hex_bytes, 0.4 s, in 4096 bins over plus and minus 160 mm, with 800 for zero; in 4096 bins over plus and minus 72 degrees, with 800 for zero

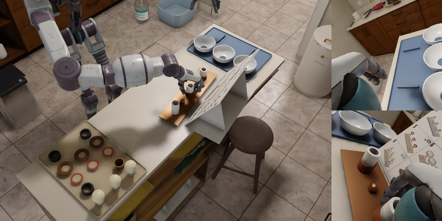R 123 1215 1123, 0 100 1, 97 0 24, 38, tips 21 28 153, 34 86 155, 9 88 154. L 223 1073 1639, 0 100 -1, -99 0 14, 119, tips 22 14 152, 34 -130 153, 9 -130 155. Camera 1267, 0 78 63, 100 0 0

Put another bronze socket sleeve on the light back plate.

7FF8008008008008009BE7FE77480F80D87980E80186D80D801800800800800800000800800800800800800800800800
